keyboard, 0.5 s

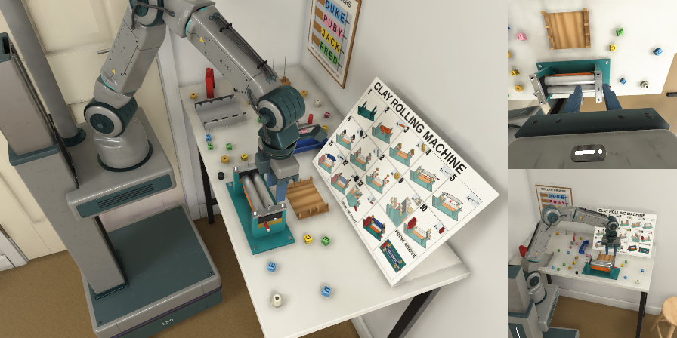R 50 644 565, 0 100 0, 35 0 -94, 39. Camera 796, 0 72 70, 100 0 0

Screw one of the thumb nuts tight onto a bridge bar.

> a59 r15 w105 q8
